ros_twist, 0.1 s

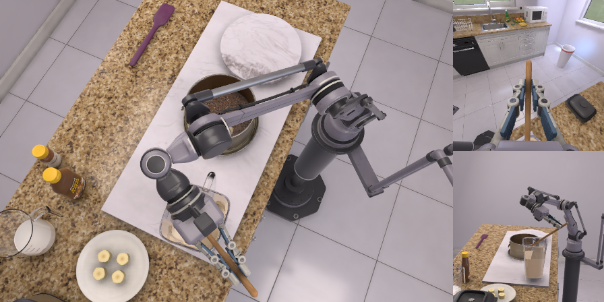R 472 287 376, -28 86 -41, 95 32 1, 11. Camera 484 276 1023, -11 -30 -95, -94 34 0

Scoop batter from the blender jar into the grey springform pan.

twist: {linear: {x: 0.027, y: -0.086, z: -0.021}, angular: {x: 0.66, y: 0.19, z: -0.01}}
gripper: {position: 0.000}
